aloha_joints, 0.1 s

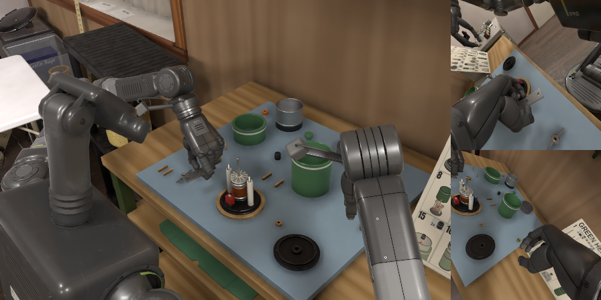R joints 112 68 -56 112 -81 93 -160, 449 -279 185, 0 1 -100, 88 47 0, 14, tips 15 32 124, 24 61 126, 6 61 125, -10 40 66, -21 39 59. L joints 105 48 -71 113 119 -76 -31, 404 94 75, 0 0 -100, 16 99 0, 9, tips 18 -30 107, 18 -63 108, 6 -45 63, -11 -43 56, -22 -42 51. Torso joints 150. Base. Camera -84 -587 745, 52 62 -59, 74 -67 -6
[1.835, 0.833, -1.247, 1.975, 2.082, -1.328, -0.545, 0.09, 0.018, -0.030, 0.107, 0.018, -0.063, 0.108, 0.006, -0.045, 0.063, -0.011, -0.043, 0.056, -0.022, -0.042, 0.051, 1.961, 1.184, -0.981, 1.955, -1.418, 1.617, -2.795, 0.15, 0.015, 0.032, 0.124, 0.024, 0.061, 0.126, 0.006, 0.061, 0.125, -0.010, 0.040, 0.066, -0.021, 0.039, 0.059, 0.150, 0.000, 0.000, 0.000]

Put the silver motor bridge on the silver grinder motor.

[1.921, 0.852, -1.270, 2.011, 2.040, -1.277, -0.332, 0.00, 0.018, -0.037, 0.103, 0.019, -0.054, 0.104, 0.006, -0.044, 0.063, -0.011, -0.043, 0.056, -0.022, -0.042, 0.051, 1.960, 1.184, -0.981, 1.955, -1.418, 1.617, -2.795, 0.15, 0.015, 0.031, 0.124, 0.024, 0.061, 0.126, 0.006, 0.061, 0.125, -0.010, 0.040, 0.067, -0.021, 0.039, 0.060, 0.150, 0.000, 0.000, 0.000]
